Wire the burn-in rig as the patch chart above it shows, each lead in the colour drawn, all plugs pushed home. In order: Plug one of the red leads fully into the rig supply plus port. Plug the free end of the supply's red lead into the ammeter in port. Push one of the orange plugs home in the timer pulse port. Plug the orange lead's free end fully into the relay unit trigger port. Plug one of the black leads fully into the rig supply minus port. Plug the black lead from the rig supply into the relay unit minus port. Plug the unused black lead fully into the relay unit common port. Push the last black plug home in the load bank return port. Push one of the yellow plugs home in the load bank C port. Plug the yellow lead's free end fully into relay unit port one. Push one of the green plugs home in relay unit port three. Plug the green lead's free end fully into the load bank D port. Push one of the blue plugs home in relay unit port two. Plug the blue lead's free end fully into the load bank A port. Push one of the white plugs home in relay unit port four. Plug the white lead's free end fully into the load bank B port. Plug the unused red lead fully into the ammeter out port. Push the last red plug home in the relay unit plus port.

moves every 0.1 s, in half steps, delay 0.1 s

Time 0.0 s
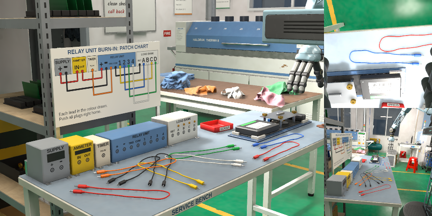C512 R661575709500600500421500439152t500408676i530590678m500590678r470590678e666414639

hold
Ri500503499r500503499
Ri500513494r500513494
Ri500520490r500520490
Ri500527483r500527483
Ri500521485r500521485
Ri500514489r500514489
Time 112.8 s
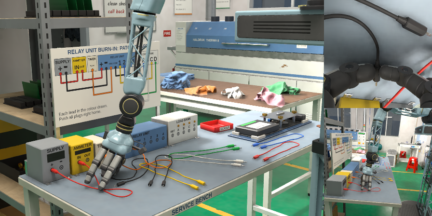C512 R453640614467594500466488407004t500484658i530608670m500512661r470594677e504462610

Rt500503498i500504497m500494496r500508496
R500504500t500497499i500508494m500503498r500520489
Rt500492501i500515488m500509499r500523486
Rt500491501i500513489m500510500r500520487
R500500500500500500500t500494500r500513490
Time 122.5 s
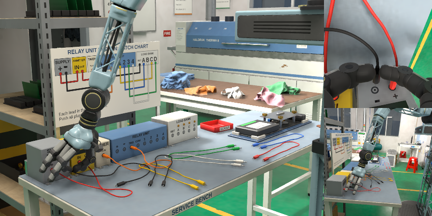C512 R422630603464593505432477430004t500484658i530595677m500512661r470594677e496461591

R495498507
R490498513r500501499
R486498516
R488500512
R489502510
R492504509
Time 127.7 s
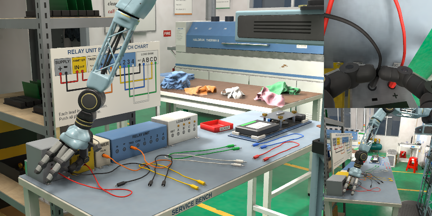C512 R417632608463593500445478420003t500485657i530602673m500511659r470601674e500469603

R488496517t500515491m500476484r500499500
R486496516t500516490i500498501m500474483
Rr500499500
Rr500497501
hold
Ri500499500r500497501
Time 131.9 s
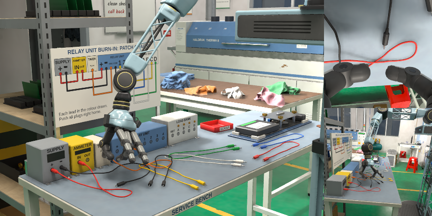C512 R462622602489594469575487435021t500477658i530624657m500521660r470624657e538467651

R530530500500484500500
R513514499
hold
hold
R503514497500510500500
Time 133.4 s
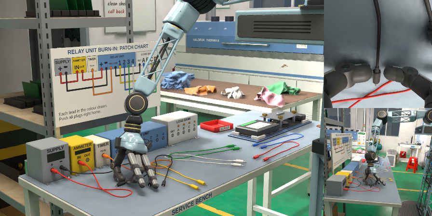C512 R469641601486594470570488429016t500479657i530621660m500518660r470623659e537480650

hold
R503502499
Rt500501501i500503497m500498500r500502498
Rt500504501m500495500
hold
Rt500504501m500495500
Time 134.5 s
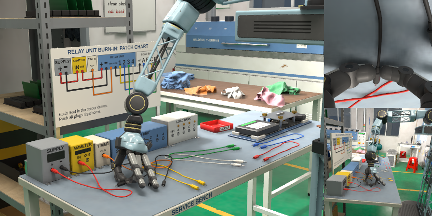C512 R469641601486594470570488429005t500484658i530621660m500512660r470621660e537480650

Rt500510494i500494504m500482489r500494505
Ri500493505r500492506
Rt500511494i500496503m500481489r500492506
R502498501i500499501r500494505
R504496502i500499501r500494504
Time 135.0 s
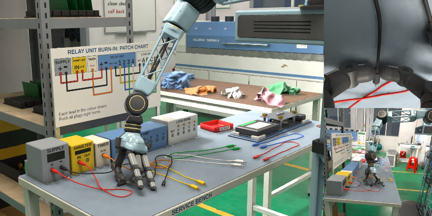C512 R469641601486594470570488429004t500484658i530610669m500512660r470612667e537480650

R507492505
R514488513t500510493i500499501m500484490r500498501
R521486522498500499500t500507496i500498501m500489494r500502499
R527486527497500497500t500506496m500492495
R530484531493500495500i500501500
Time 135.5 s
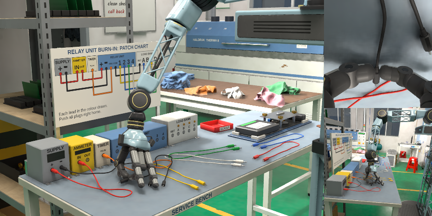C512 R472638604486594469569487429004t500484658i530605672m500511660r470604673e539478652

R526476525492500492500
R522470520491500492500m500491495
R512468512492500492500i500499500
R506474507493500495500t500507496i500497502m500490494r500502499
R502484501t500506496i500495503m500491495r500501499
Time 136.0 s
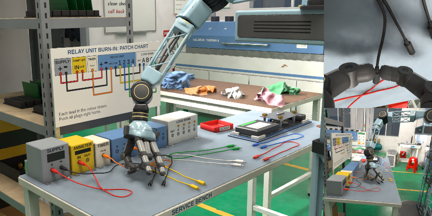C512 R478632609492593464568479430004t500484658i530606671m500512660r470606672e550478660

Rr500501499
Ri500499500
Ri500499500r500497501
hold
R498492499500502500500i500497501m500492496r500495503
R496476498500504500500i500496502r500494503
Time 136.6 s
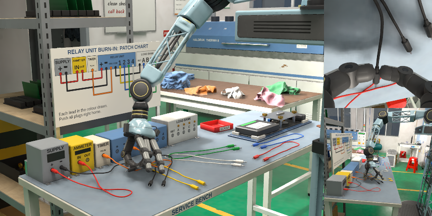C512 R478631609493593463568478430004t500484658i530601674m500512660r470604672e552478661

R496452509500518500500
R495432531502542501500i500496502
R497432556503562499500i500497501m500491495r500497501
R498452569502568501500t500507496m500489494r500497501
R500476574504568502500t500508495i500499500m500487493r500497501
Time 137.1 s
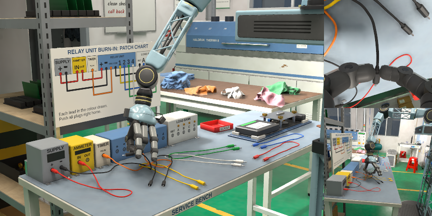C512 R477618616481593468542479412004t500484658i530595676m500512660r470597675e553462661

R502490575504570500500t500510494m500485491
R503494573506570501500t500511493m500483490
R503500573507570499500t500512493m500482489
R499506576507570499500
R498512578505570498500t500512492
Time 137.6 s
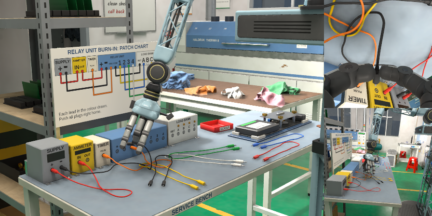C512 R477616636467594488483482403004t500484658i530595676m500512660r470595676e543444651

R497526575506568496500
R494542574506564496500
R490556557505552498500
R492558534503536497500
R494546515503520499500
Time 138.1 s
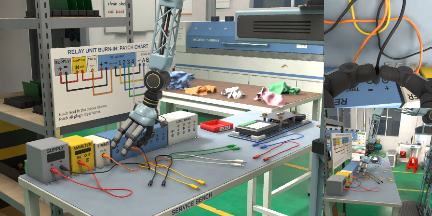C512 R475625653468594508436485425004t500484658i530595676m500512660r470595676e527447639

R497528503
R498514499
Rt500511493i500499500m500484490
R502502501t500507495i500498501m500489494r500499501
Rt500506496m500492495
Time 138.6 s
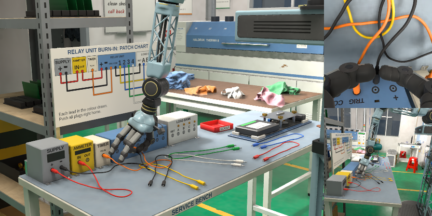C512 R475630655469594511431486429004t500484658i530594676m500512660r470595676e523453635

Ri500500501r500499500
Ri500501500
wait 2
R495500502
R490502507
R488502508
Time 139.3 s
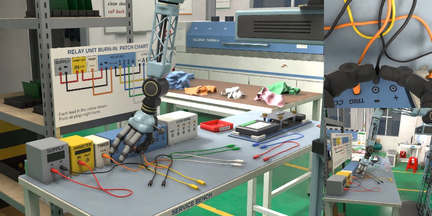C512 R474630655469594511432486428004t500484658i530594677m500512660r470593676e522453635

R492500509
R492498509t500506497m500490495r500501500
R491498511
R490502509
R492504509
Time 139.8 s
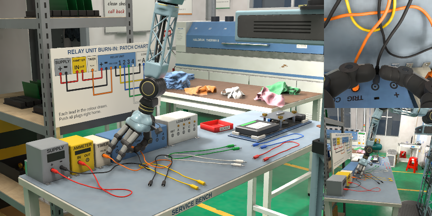C512 R472630657469594511432486428004t500484658i530594677m500512660r470594676e523454636

R492502508498500499500m500489494
R491498511499500497500t500508496m500487493
R488498512t500509495m500485492
R487498510498498499500t500510494m500484490
R490500509t500512493m500482489
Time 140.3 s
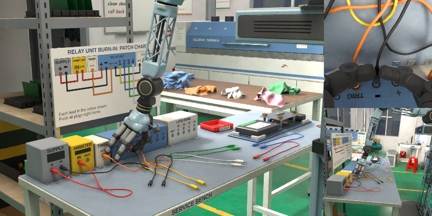C512 R470630659471595511431487429004t500484658i530594677m500512661r470595676e523455636

Rt500513493m500480488
hold
hold
R495498502t500513492m500480487
R497496503
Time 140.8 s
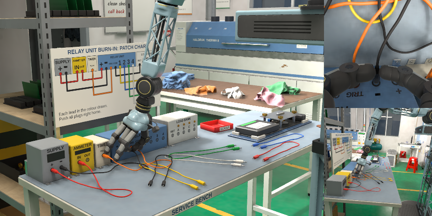C512 R470630659471595510431486428004t500484659i530594677m500512661r470595676e524455637

R494496504500496500500
R493496506500494500500
R492496508501494503500
hold
hold
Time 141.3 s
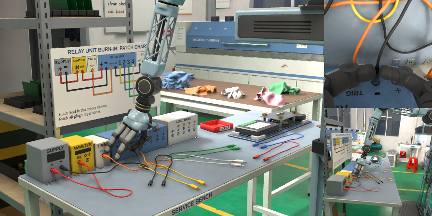C512 R470630659471595509433486427004t500484659i530594677m500512661r470595676e525455639

Rt500512493m500480488
R495496502497500501500t500506497m500490495
R498496499497500503500t500499500m500499500
R499496497496500505500m500501500
R501496498
